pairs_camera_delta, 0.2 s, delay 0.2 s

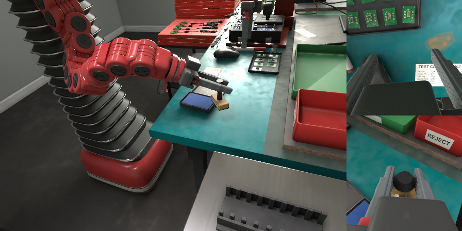R 144 -81 621, 92 25 30, 8 62 -78, 28. L 270 -279 827, 13 77 63, -40 62 -68, 80. Camera 450, -13 -77 -62

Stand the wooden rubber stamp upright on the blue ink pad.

R: position x=-35 y=-25 z=+43 rotation rx=-2.4 ry=-15.8 rz=-13.2 grip=-28 | L: position x=+0 y=+0 z=+0 rotation rx=+0.0 ry=+0.0 rz=+0.1
